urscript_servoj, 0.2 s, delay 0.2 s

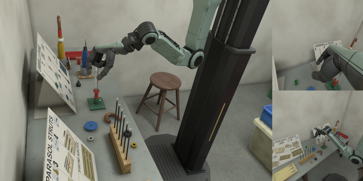R joints -20 -7 131 -27 -79 68, 550 94 285, 42 28 -86, 71 -70 12, 16, tips 20 32 149, 20 82 150, 8 52 89, -13 49 79. Torso joints 735. Base. Camera 660 895 757, -29 -78 -55, -96 27 12
servoj([-0.3549, -0.1222, 2.2811, -0.4732, -1.3728, 1.1840])
rq_move(219)
set_thumb([0.020, 0.032, 0.149])
set_index([0.020, 0.082, 0.150])
set_middle([0.008, 0.052, 0.089])
set_ring([-0.013, 0.049, 0.079])
set_torso([0.735])
set_base([0.000, 0.000, 0.0000])

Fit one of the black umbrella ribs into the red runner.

servoj([-0.5685, -0.1232, 2.1756, -0.7228, -1.3740, 1.7018])
rq_move(233)
set_thumb([0.019, 0.036, 0.149])
set_index([0.021, 0.078, 0.149])
set_ring([-0.013, 0.049, 0.080])
